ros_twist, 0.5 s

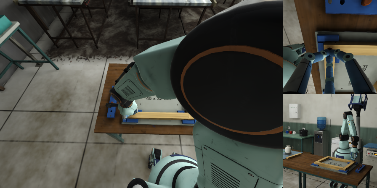R 222 335 69, 0 0 -100, 95 -30 0, 0, tips 0 -8 147, 5 3 146, -8 3 147. Base. Camera 35 223 669, 47 11 -87, 22 -98 0

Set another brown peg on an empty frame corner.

twist: {linear: {x: 0.079, y: 0.080, z: 0.062}, angular: {x: 0.12, y: -0.08, z: 0.00}}
gripper: {position: 0.037}
thumb: {thumb_x: 0.000, thumb_y: -0.044, thumb_z: 0.002}
index: {index_x: 0.044, index_y: 0.025, index_z: 0.003}
middle: {middle_x: -0.040, middle_y: 0.023, middle_z: 0.005}
cmd_vel: {linear: {x: 0.000, y: 0.000}, angular: {z: 0.000}}
